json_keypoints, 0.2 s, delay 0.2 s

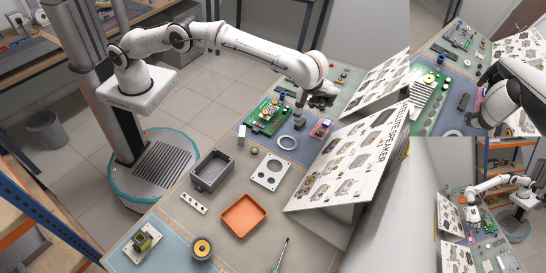R 828 70 945, 0 0 -100, 38 93 0, 52, tips 21 16 176, 22 117 178, 9 62 105, -14 57 94, -30 55 85. Camera 815 -714 1609, -32 58 -75, 90 43 -5
{"arm": {"points": [828.3, 70.8, 1064.5, 814.8, 37.1, 944.7, 841.9, 103.4, 944.4], "thumb": [20.9, 16.2, 176.3], "index": [21.5, 116.6, 177.8], "middle": [8.5, 61.7, 105.4], "ring": [-13.9, 57.3, 93.6], "little": [-30.0, 55.2, 84.9]}}

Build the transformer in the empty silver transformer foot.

{"arm": {"points": [827.4, 73.2, 1032.8, 816.5, 43.9, 912.8, 839.9, 102.5, 912.9], "thumb": [21.0, 21.2, 176.3], "index": [21.5, 112.0, 177.8], "middle": [8.3, 61.9, 105.0], "ring": [-14.1, 57.6, 93.0], "little": [-29.5, 55.2, 84.8]}}
